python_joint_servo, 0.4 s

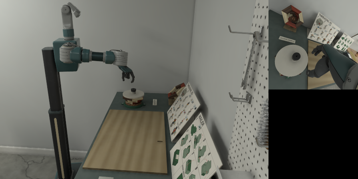R joints 85 5 -99 102 55 -107 132, 475 89 1096, 1 1 -100, 80 -60 1, 66, tips 15 6 124, 24 87 125, 7 87 125, -10 40 66, -22 39 59. Torso joints 872. Base. Camera 321 -1610 1648, 11 93 -35, 99 -12 0
arm.servo_j([1.482, 0.094, -1.729, 1.782, 0.966, -1.876, 2.309])
arm.gripper.move(0.066)
arm.move_thumb(0.015, 0.006, 0.124)
arm.move_index(0.024, 0.087, 0.125)
arm.move_middle(0.007, 0.087, 0.125)
arm.move_ring(-0.010, 0.040, 0.066)
arm.move_little(-0.022, 0.039, 0.059)
torso.move(0.872)
base.move(0.000, 0.000, 0.000)

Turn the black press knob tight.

arm.servo_j([1.549, 0.109, -1.755, 1.836, 1.027, -1.850, 2.317])
arm.move_thumb(0.014, 0.005, 0.124)
arm.move_middle(0.006, 0.087, 0.125)
arm.move_little(-0.021, 0.039, 0.059)
torso.move(0.866)
